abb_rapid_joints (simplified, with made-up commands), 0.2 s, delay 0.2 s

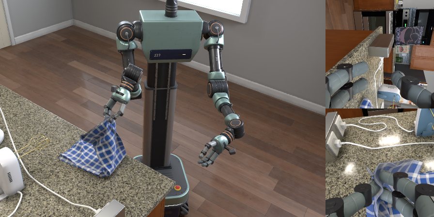R joints 12 -5 131 -35 -97 116, 520 -345 1171, 58 -51 -64, -70 -71 -6, 0, tips 0 -7 146, 12 7 147, -12 5 146. L joints 36 -1 55 72 -58 98, 726 39 1076, 53 -81 -24, 10 -22 97, 28, tips 0 23 145, 12 -22 146, -12 -22 146. Torso joints 848. Camera 1742 -362 2061, -81 17 -56, 17 98 6
T_ROB_R: MoveAbsJ [11.7,-5.2,130.6,-35.4,-96.5,116.1], v10, fine, tool0;
T_ROB_R: g_MoveTo 0.0;
T_ROB_R: Set_thumb [0.0,-7.0,145.7];
T_ROB_R: Set_index [11.5,7.0,147.3];
T_ROB_R: Set_middle [-11.5,4.6,146.2];
T_ROB_L: MoveAbsJ [36.1,-0.9,55.3,72.0,-57.9,98.5], v10, fine, tool0;
T_ROB_L: g_MoveTo 28.0;
T_ROB_L: Set_thumb [0.0,23.0,145.4];
T_ROB_L: Set_index [11.5,-22.1,146.5];
T_ROB_L: Set_middle [-11.5,-22.2,146.4];
Set_torso [847.9];

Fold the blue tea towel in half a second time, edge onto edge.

T_ROB_R: MoveAbsJ [13.4,-7.9,129.3,-31.1,-96.1,111.2], v100, fine, tool0;
T_ROB_R: Set_thumb [0.0,4.6,140.3];
T_ROB_R: Set_index [11.5,-3.7,142.6];
T_ROB_R: Set_middle [-11.5,-3.7,142.4];
T_ROB_L: MoveAbsJ [36.1,-0.9,55.4,72.0,-57.9,98.5], v10, fine, tool0;
T_ROB_L: Set_thumb [0.0,22.9,145.4];
T_ROB_L: Set_index [11.5,-22.8,146.1];
T_ROB_L: Set_middle [-11.5,-22.8,146.5];
